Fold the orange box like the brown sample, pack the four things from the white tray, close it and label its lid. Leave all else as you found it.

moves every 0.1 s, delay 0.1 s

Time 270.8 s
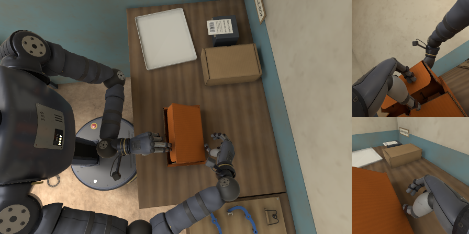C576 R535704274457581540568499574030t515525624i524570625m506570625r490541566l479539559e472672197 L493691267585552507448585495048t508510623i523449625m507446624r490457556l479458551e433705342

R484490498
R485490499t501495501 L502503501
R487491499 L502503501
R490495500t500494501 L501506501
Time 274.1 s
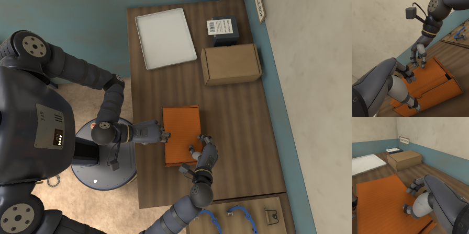C576 R520700273466580550573489567031t516524624i524570625m506570625r490541566l479539559e460678180 L489691277542591503410542492049t508511623i523448624m507447624r490457556l479458551e433706336

R499505499 L504520503e493504510
L499526501e487508512
L499525500
L500518500
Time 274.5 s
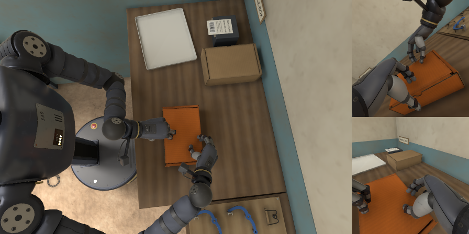C576 R520701273467580550574489567031t516524624i524570625m506570625r490541566l479539559e460678180 L492698279534594503406534492049t508511623i523448624m507447624r490457556l479458551e431707339

Rt496493501 L500511500
L500508500
L500507500
L500507500
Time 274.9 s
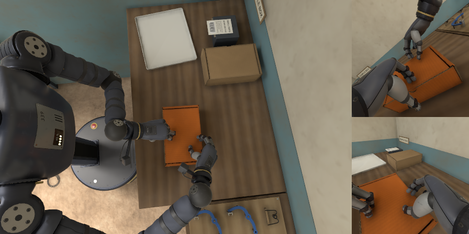C576 R520701273467580550574489567034t514521625i524570625m506570625r490541566l479539559e460679180 L492704279534594503406534492049t508511623i523448624m507447624r490457556l479458551e428709341

Rt498498500 L500507500
Rt499499500
R501501500t499500500
hold
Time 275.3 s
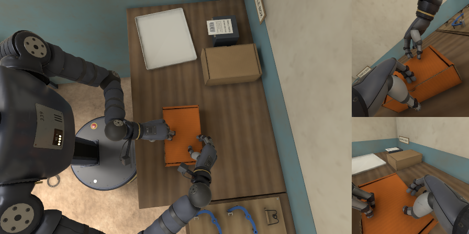C576 R520701273467580550574489567035t514520625i524570625m506570625r490541566l479539559e460679180 L492704279535594502407535492049t508511623i523448624m507446624r490457556l479458551e427709341

Rt499501500
R501500500t501505500i500497501m500497501 L501505500t507493502i501488502m500485502r500503510l500503509
R501493500t501507500i500496501m500496501 L501496500t507485502i500483501m499484502
R501484499500499499500t501508499i500495500m500496500 L503484501t506486501
R500480492499496496500t501507500i500493500m500494500 L505472505t502489500i500491500
R498481483498492494500t501506500i500493500m500494500 L505469512500500499500t501490500e516489501
